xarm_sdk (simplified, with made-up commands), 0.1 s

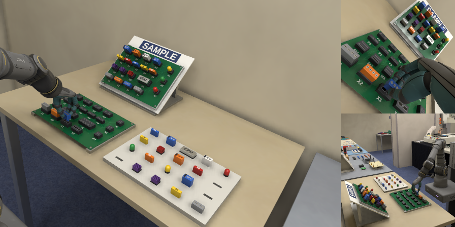R 446 207 43, -1 0 -100, 100 -2 -1, 9, tips 13 29 104, 20 51 105, 5 51 104. Base. Camera -52 -471 581, 74 43 -52, 57 -81 14
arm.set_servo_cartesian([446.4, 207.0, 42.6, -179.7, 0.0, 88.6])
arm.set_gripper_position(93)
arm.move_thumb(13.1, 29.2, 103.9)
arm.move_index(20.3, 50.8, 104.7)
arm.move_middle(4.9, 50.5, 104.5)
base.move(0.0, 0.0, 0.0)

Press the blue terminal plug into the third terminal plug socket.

arm.set_servo_cartesian([446.1, 207.3, 41.5, -179.6, 0.0, 88.7])
arm.set_gripper_position(0)
arm.move_thumb(14.7, 45.9, 97.4)
arm.move_index(18.7, 43.5, 102.2)
arm.move_middle(4.6, 42.7, 101.0)
base.move(0.1, 0.0, 0.0)
